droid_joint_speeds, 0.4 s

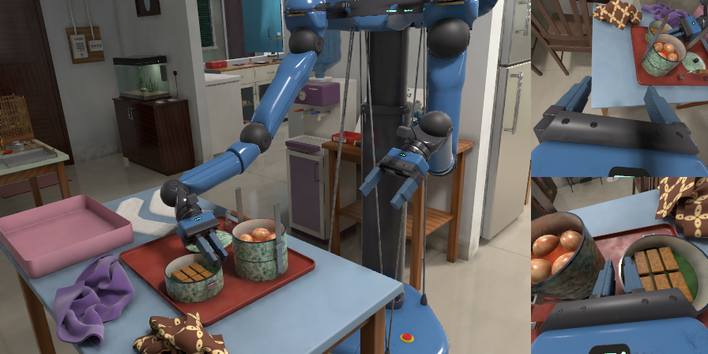R joints 17 38 44 58 -81 86, 687 -203 63, 31 78 -54, 93 -37 0, 20. L joints 4 -7 136 27 -84 153, 492 142 199, 67 -41 -62, -52 -85 0, 94. Torso joints 645. Base. Camera 1464 392 598, -82 -47 -33, -48 88 -6

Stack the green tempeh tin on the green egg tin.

[0.00, 0.01, -0.04, 0.00, 0.01, -0.03, 0.79, 0.00, 0.00, 0.00, 0.00, 0.00, 0.00, 0.00, 0.000, 0.000, 0.000, 0.000]
